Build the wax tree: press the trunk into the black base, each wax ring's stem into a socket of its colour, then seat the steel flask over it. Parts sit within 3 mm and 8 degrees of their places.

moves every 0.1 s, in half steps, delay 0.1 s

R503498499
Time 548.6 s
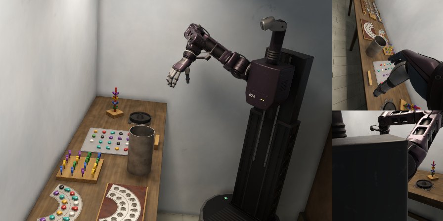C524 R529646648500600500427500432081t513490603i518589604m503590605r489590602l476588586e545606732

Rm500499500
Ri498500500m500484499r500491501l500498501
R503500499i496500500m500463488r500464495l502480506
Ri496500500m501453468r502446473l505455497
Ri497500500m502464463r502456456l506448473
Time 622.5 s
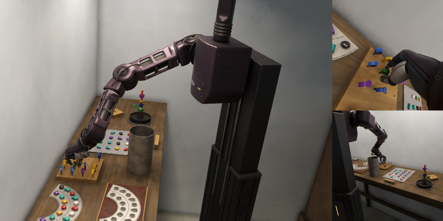C524 R426715570506598520403500525012t512522605i513556605m506536562r491534555l481534549e470629603

Rt500506500i500495500l501499502
hold
Rt500506500i500495500l501499501
Rt500505500i500495500
Rt500505500i500495500
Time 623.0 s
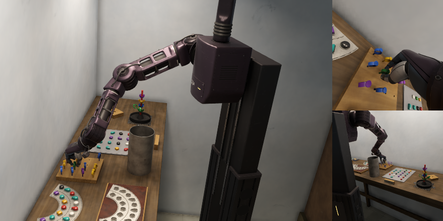C524 R426715570505598520403500525003t512528605i513552605m506536562r491534556l482533550e470629603

Rt500505500i501495500
Rt500505500i501494500
Rt500505500i501495500
Rt500504499i500496499
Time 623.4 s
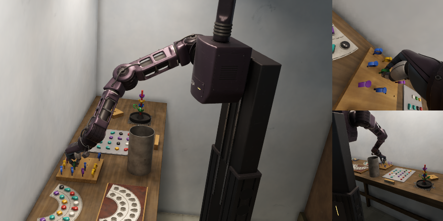C524 R426715570505598520403500525000t513533605i514546606m506536562r492534556l482533550e470629603

R503486499t501506498i501494498m500500498r500500498l500500498
R503474499t501508498i501493498
R501458498m500500497r500500497l500500498
R503452499l500500498
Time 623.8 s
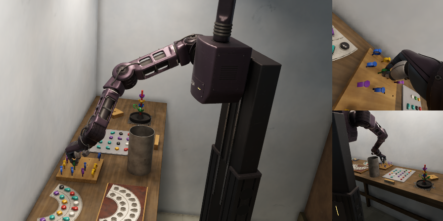C524 R426712570505598520403500525000t512535605i514545606m506536560r492534554l482533548e468627605

R504452498m500500498r500500498
R503464499r500501498l500501499
R503478499
hold
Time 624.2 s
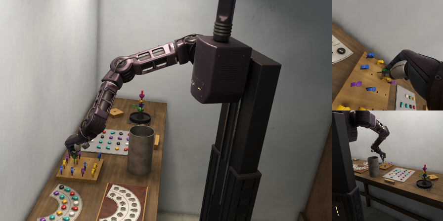C524 R426705569505598520403500525000t512534605i514544606m506536558r492534551l482534547e466622608

hold
hold
R508482498497498498500
R516468500490498497500
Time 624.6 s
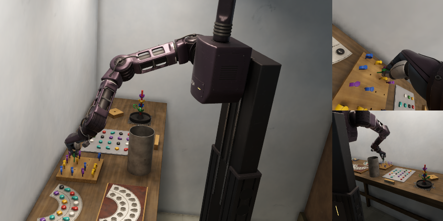C524 R427704569506598520403501524000t512534605i514544606m506536558r492535551l482534546e466621608

R532468504482500492500e486468549
R546482508473502487500e490476563
R557494509466500483500e495490573
R560502508461500483500e501500579
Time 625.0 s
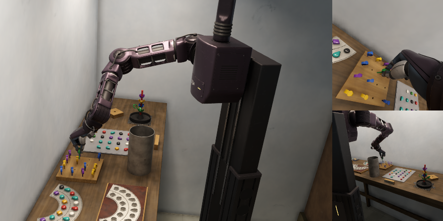C524 R433699570511599507403509524000t512534605i514544606m506536558r492535551l482534546e464617616

R561504509461500483500e506502579
R561506509462500481500
R562506508462500481500
R560508508461500480500
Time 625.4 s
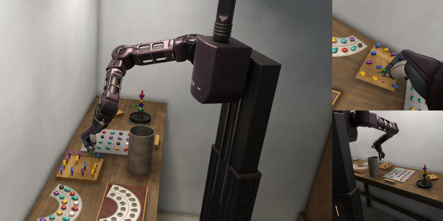C524 R444700571522596482405526519000t512534605i514544606m506536558r492535551l482534546e465617631

R557510514461502483500
R552510518461504483500
R546512524460506485500
R539514529461510487500
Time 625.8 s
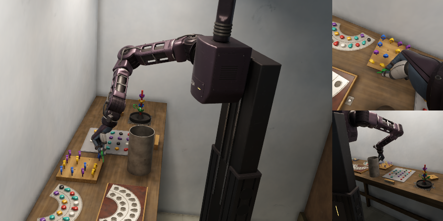C524 R456702574533583455410542511000t512534605i514544606m506536558r492535551l482534546e472622648

R528518539463518488500
R517518547466524490500
R505520556472528493500
R498520565476532493500
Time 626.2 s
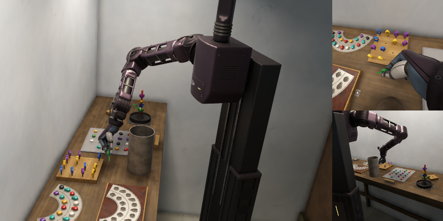C524 R459705581530569434414550513000t512534605i514544606m506536558r492535551l482534546e481627661

R496520571481538496500e555512557
R498516577484540496500
R508514580490542497500
R514510586493542496500e571508556
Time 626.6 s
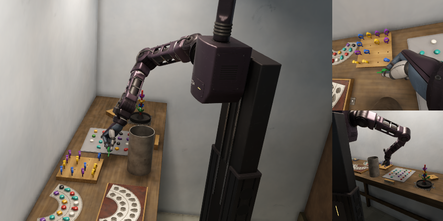C524 R458708594516561422420554526000t512534605i514544606m506536558r492535551l482534546e489628669

R522506588499542497500e579506556
R526504593502542497500e578498553
R530502593505542496500e573490546
R530502593506542497500e569486541
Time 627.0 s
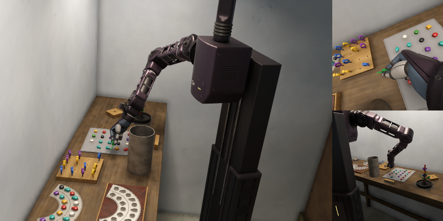C524 R462709611495560420432556546000t512534605i514544606m506536558r492535551l482534546e503629679

R531502591506542497500e563482535
R530504588506542497500e563486531
R529502590506540497500e574490528
R532502594507540495500e584492527
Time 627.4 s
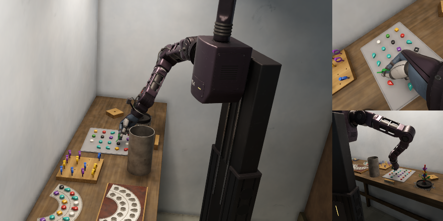C524 R467709630474564428450555567000t512534605i514544606m506536558r492535551l482534546e519625688

R538498604513540498500e587486524
R542492609517536498500e582478521
R546486609525528500500e584474518
R547482607530518501500e591480510
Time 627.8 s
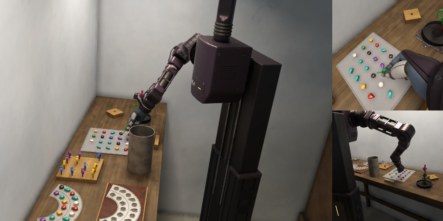C524 R474708651460571442468549581000t512534605i514544606m506536558r492535551l482534546e534622692

R548478605536512502500e604484503
R548476603538506501500e624502487
R549474601541504500500e645528463
R551476597539504499500e649542444
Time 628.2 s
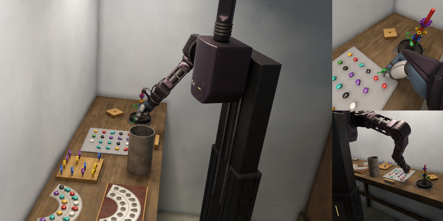C524 R483704672457582462473528592000t512534605i514544606m506536558r492535551l482534546e556621690

R552476596538504501500e628542437
R549478592538504501500e602534438
R545478592536504502500e580530440
R541478590536506502500e568534437
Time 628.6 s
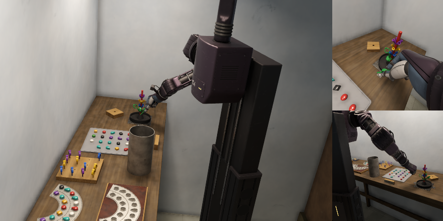C524 R492700689456588482474508596000t512534605i514544606m506536558r492535551l482534546e573626681

R539484586536506502500e552542437
R531490579534504501500e533550441
R511506557523504499500e509554455
R489518531513502501500e489554466
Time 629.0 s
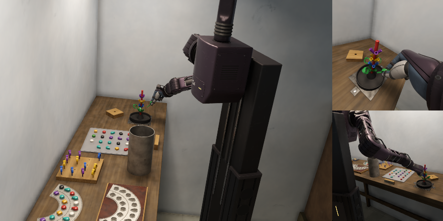C524 R499698707456590503477485596000t512534605i514544606m506536558r492535551l482534546e584635668

R483518509e486540480
hold
hold
hold
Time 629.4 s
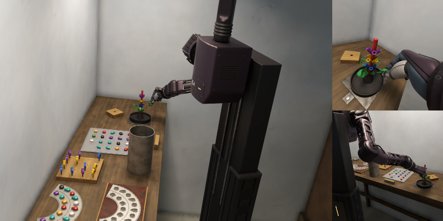C524 R497700709455589506478483596000t512534605i514544606m506536558r492535551l482534546e583640665

hold
hold
R497500498
R495500497
R496500495
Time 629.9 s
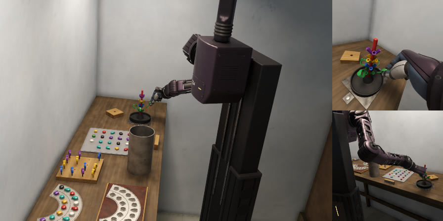C524 R497700708455589506478483596000t512534605i514544606m506536558r492535551l482534546e583640665

R496500495
R498500496
hold
hold
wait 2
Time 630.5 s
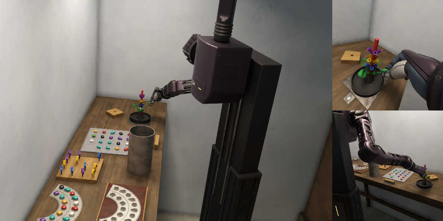C524 R497701708455589506478483596000t512534605i514544606m506536558r492535551l482534546e582641665

hold
R492504493
R486508492
R485512494
R488512500
R494512503
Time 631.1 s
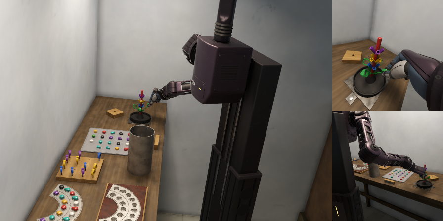C524 R495702708455589506478483596000t512534605i514544606m506536558r492535551l482534546e580643665

R494512503
R493510501
R490508497
hold
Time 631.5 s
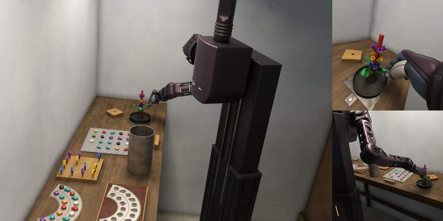C524 R494704709455589506478483596000t512534605i514544606m506536558r492535551l482534546e579644665

hold
hold
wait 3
R492506498
R488510498
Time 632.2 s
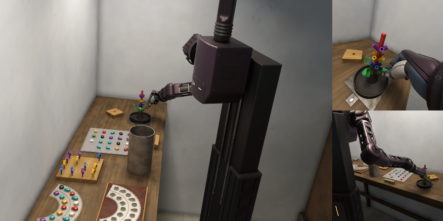C524 R493705708455589506478483596000t512534605i514544606m506536558r492535551l482534546e578645665

R488510498
hold
hold
hold
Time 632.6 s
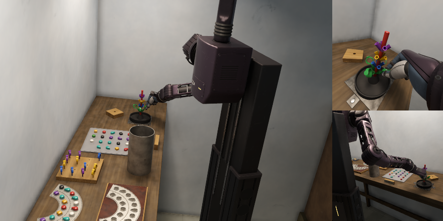C524 R492706708455589506478483596000t512534605i514544606m506536558r492535551l482534546e577646665

hold
hold
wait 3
Rt501504499i500498499
Rt500499500i500501500
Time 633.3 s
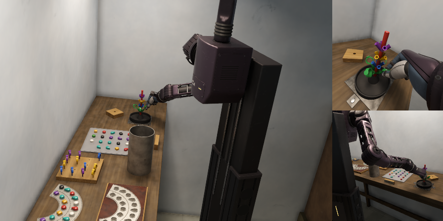C524 R492707708455589506478483596000t512534605i514544606m506536558r492535551l482534546e577646665

Rt500498500i500502500
Rt500497500i499505501
Rt500492499i498512500m500500501r500500501l500500501
Ri498515500m500500503r500500502
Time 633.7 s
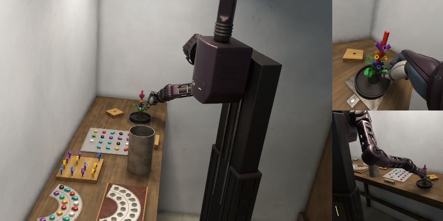C524 R492707708455589506478483596000t512531606i514544606m506536558r492535551l482534547e577646665

Rt501496499i499513498
Ri500504499r500500502l500500501
Ri500497500m500500502l500500501
Rt500501500r500500502l500500501
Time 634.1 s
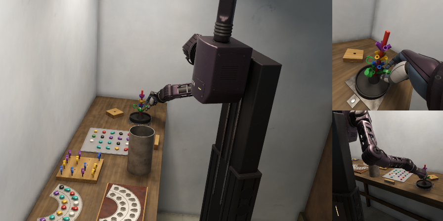C524 R492707708455589506478483596008t513526605i513557605m506536561r492535553l482534548e576646665

hold
Ri500498500l500500501
R504490498r500499501
R515474497
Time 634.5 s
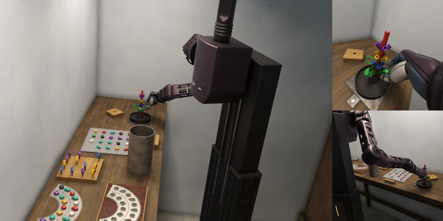C524 R492707708455589506478483596006t513526605i513553605m506536562r492535555l481534549e577646665

R527454492501496498500l501499501
R531438485504490498500
R524434474507480495500e544454500
R510438466511472493500e535466495
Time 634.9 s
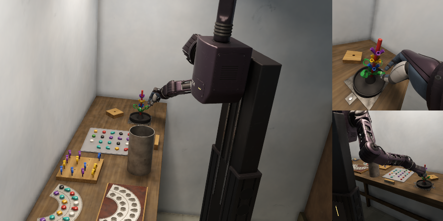C524 R497698707456590505474482595006t513526605i513552605m506536562r492534556l482533550e584638666

R494450458512464491500e525478493
R482460451513460489500e514484499
R473468446513460489500e504494500
R465474436515460490500e496504500
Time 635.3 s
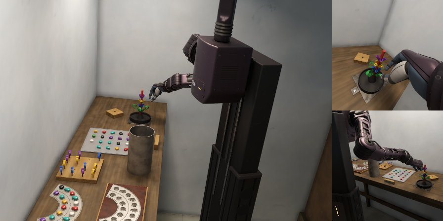C524 R496689700460592503455478586006t513526605i513552605m506536562r492534556l482533550e588635665

R453484425514462492500e484522496
R441496414512462491500e471542490
R431506406512464491500
R425516400511468493500
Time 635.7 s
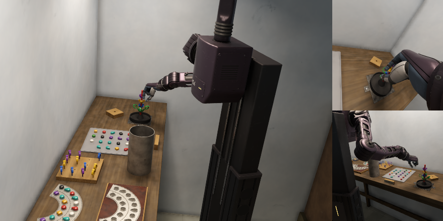C524 R487686685467594502431474567006t513526605i513552605m506536562r492534556l482533550e583642663

R423522401511472493500
R421524400508472493500
R421524400508472493500
R424524399508472493500
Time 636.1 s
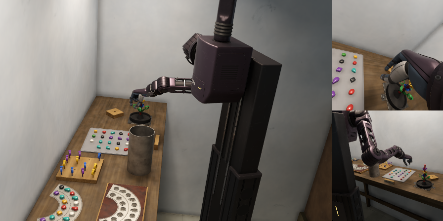C524 R472690667471596502418474551006t513526605i513552605m506536562r492534556l482533550e570652663

R425524398508472493500e410544497
R428522395509472492500e407538494
R432518393509472492500e407534486
R436514390511470493500e409530478
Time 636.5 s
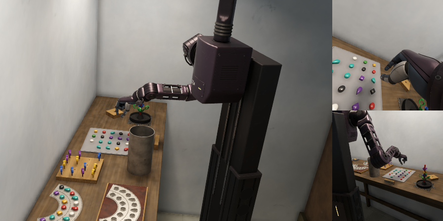C524 R460695650474597503410475536006t513526605i513552605m506536562r492534556l482533550e557658662

R440514386511468493500
R446510384509468492500
R451508383509468492500
R455504380509466492500
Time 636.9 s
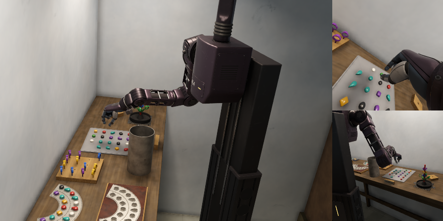C524 R448698629479598506404478515006t513526605i513552605m506536562r492534556l482533550e540664656

R460504376511464493500
R464500376511464493500
R466500377512466491500
R466498377510466490500
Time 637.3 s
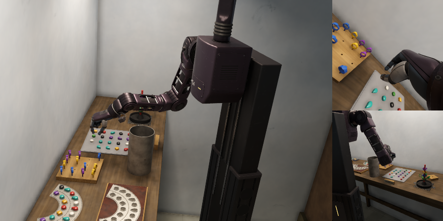C524 R439698604483598509402484489006t513526605i513552605m506536562r492534556l482533550e520668643

R464498376510464490500
R464498376511464493500
R466500377511466493500
R469500377511466493500e425474421
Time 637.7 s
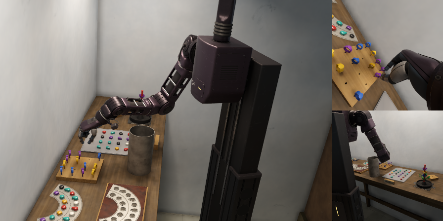C524 R432698581486598513406492466006t513526605i513552605m506536562r492534556l482533550e506666628

R472510388509468492500e430468428
R473530405508472493500e445470435
R484546436505482496500
R494548467501490498500
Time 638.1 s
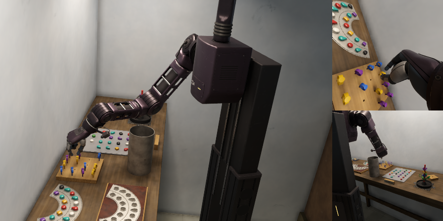C524 R427701563488598517414499449006t513526605i513552605m506536562r492534556l482533550e496662618

R501534489
R503518499
R502504501500500500500
hold
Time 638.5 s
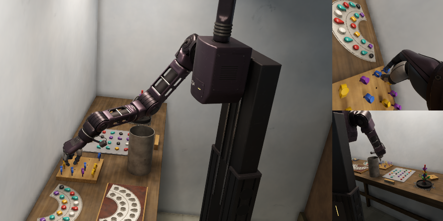C524 R426708559489598517416500445006t513526605i513552605m506536562r492534556l482533550e495661614

hold
R503500499
hold
R504500500
R506500501
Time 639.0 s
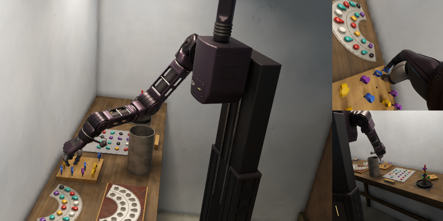C524 R426708559489598518416500445006t513526605i513552605m506536562r492534556l482533550e495661614

hold
hold
hold
R504514498t500496500i500504500
R504528498
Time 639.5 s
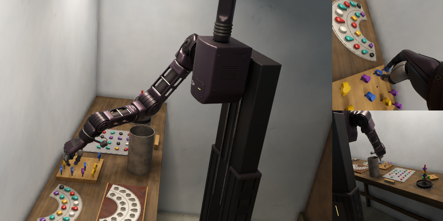C524 R426708559489598518416500445006t513526605i513552605m506536562r492534556l482533550e496661614

R506538497i500504500
R506536497
R504524498
hold
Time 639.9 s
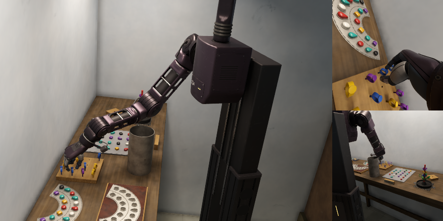C524 R427714559489598518416501445011t513523605i513556605m506536562r492534556l482533550e497662613

R501500498
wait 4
R501498498
hold
hold
Rt500506500i500495500
hold
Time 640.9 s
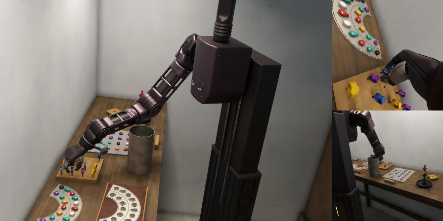C524 R427716559489598518416500445012t513523605i513557605m506536562r492534556l482533550e497662612

Rt500506500i500495500
Rt500505500i500495500
Rt500505500i501495500
Rt500505500i501495500
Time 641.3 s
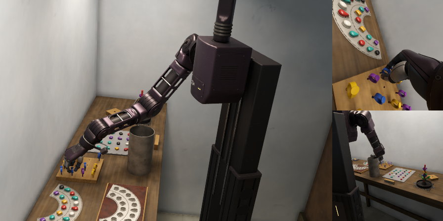C524 R427715559489598518416500445001t513530605i513550606m506536562r492534556l482533550e497662612

Rt500505500i501494500
Rt500505500i501495500
R501492498t500503499i500497499
R501480498t500506498i500494498m500500498r500500498l500500499
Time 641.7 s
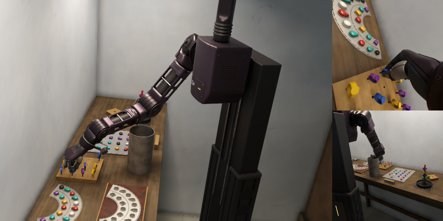C524 R427715559489598518416500445000t513534605i514546606m506536562r492534556l482533550e497662612

R501466498m500500497l500500498
R503454499t501509498i501495499r500500497
R503452499m500500498l500500498
R503458499m500500498r500500498
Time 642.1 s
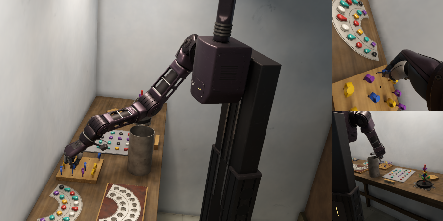C524 R427710559489598518416500445000t512533605i514543605m506536560r492533554l482533548e496662614

R501472498
R501486498
Rt501506498i501493498r500501499l500501499
hold
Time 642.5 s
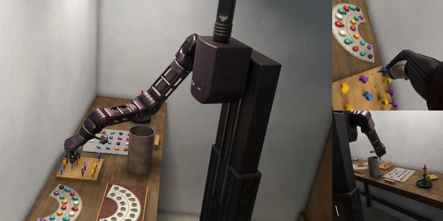C524 R427704559489598518416500445000t512535605i514545606m506536558r492533552l482533547e495661615

hold
R503482506500502500500e488492516
R507466520499504497500e483488534
R513468554500510491500e489492556
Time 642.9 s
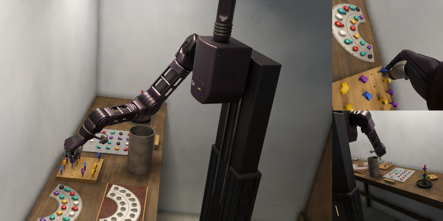C524 R427702559489598518416500446000t512534605i514544606m506536558r492534551l482534546e494660617

R517484588499516486500
R521500613499522481500
R523506621499524481500
R527510623499524481500
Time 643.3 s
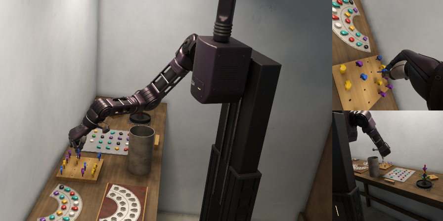C524 R430700573498598517412507454000t512534605i514544606m506536558r492534551l482534546e495660628

R526510625499524481500
R524510624500522479500e514472597
R524510624500522479500e500450610
R523510626500522479500e494432616
